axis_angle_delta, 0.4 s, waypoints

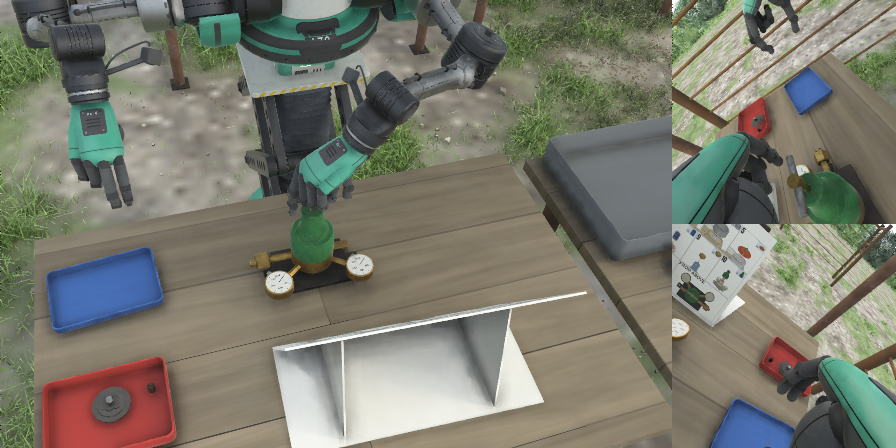R 453 -422 233, 0 0 -100, 100 -2 0, 56, tips 15 11 124, 24 82 125, 6 83 125, -10 40 66, -21 39 59. L 540 -116 200, 0 1 -100, -13 99 1, 56, tips 15 2 124, 15 -95 126, 6 -44 74, -10 -40 66, -21 -39 60. Base. Camera 1217 -322 982, -61 21 -76, 29 96 4

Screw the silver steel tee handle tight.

right position: 0.0 0.1 0.0; rotation: -0.87 0.15 -0.47 0.1; gripper: 5.7; thumb: 0.0 -0.1 0.0; index: 0.0 0.0 0.0; middle: 0.0 0.0 0.0; ring: 0.0 0.0 0.0; little: 0.0 0.0 0.0
left position: -0.7 1.8 0.0; rotation: 0.07 0.00 1.00 2.1; thumb: 0.0 0.0 0.0; index: 0.0 0.0 0.0; middle: 0.0 0.0 -0.1; ring: 0.0 0.0 0.0; little: 0.1 0.0 -0.1
base: 0.0 0.0 0.0
